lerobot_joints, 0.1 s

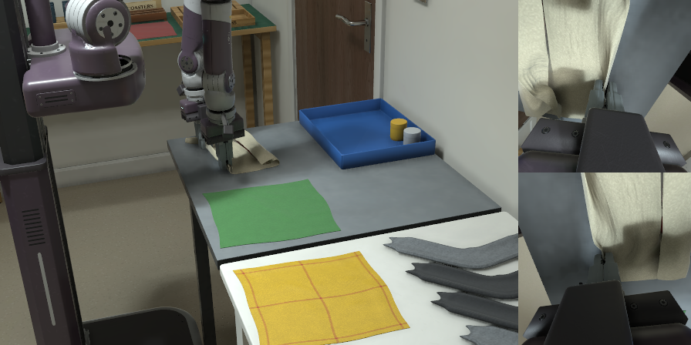R joints -21 37 58 89 -34 -8 -43, 319 -70 14, 3 9 -100, 99 15 4, 5. L joints -24 37 56 95 -17 -13 -41, 296 70 14, 4 -9 -100, -99 -15 -2, 9. Torso joints 805. Base. Camera 21 -1671 766, 21 88 -43, 97 -25 -5
{"right_j1.pos": -21.4, "right_j2.pos": 36.6, "right_j3.pos": 57.7, "right_j4.pos": 88.7, "right_j5.pos": -33.8, "right_j6.pos": -7.5, "right_j7.pos": -43.5, "right_grip.pos": 5, "left_j1.pos": -23.8, "left_j2.pos": 37.4, "left_j3.pos": 56.2, "left_j4.pos": 94.7, "left_j5.pos": -16.7, "left_j6.pos": -12.9, "left_j7.pos": -41.2, "left_grip.pos": 9, "t1.pos": 805.0, "forward.pos": 0.0, "left.pos": 0.0, "turn_left.pos": 0.0}

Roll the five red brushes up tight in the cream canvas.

{"right_j1.pos": -20.7, "right_j2.pos": 39.1, "right_j3.pos": 50.3, "right_j4.pos": 94.4, "right_j5.pos": -38.5, "right_j6.pos": -8.1, "right_j7.pos": -39.5, "right_grip.pos": 7, "left_j1.pos": -22.9, "left_j2.pos": 36.6, "left_j3.pos": 54.4, "left_j4.pos": 96.8, "left_j5.pos": -19.7, "left_j6.pos": -12.3, "left_j7.pos": -39.1, "left_grip.pos": 8, "t1.pos": 804.8, "forward.pos": 0.0, "left.pos": 0.0, "turn_left.pos": 0.0}
